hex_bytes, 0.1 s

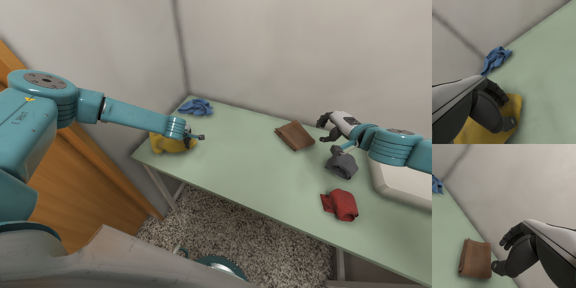R 375 393 388, 2 91 42, 5 -42 91, 36, tips 15 21 124, 21 72 125, 4 72 125. L -128 539 464, 0 100 1, 9 1 -100, 35, tips 15 -22 124, 22 -72 125, 4 -72 124. Base. Head 18 50. Camera 1360, 0 77 64, 100 0 0

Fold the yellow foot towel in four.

800800800800800800A0A8008008008008008008008008008007FE80F800800800D0F8007BB7E68008367F380081A7FF800800800800800
